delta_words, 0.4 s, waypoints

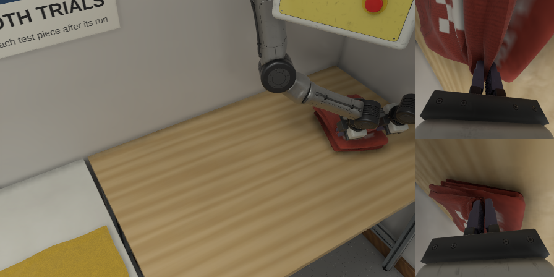R 626 928 1021, -9 86 49, 17 50 -85, 7. L 480 927 993, -9 86 49, 17 50 -85, 8. Base. Camera 998, 0 70 72, 100 0 0

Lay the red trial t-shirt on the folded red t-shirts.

R down 1 near 1 tipaway 0 open 23 L left 1 down 1 near 1 tipaway 0 open 22 B500500500
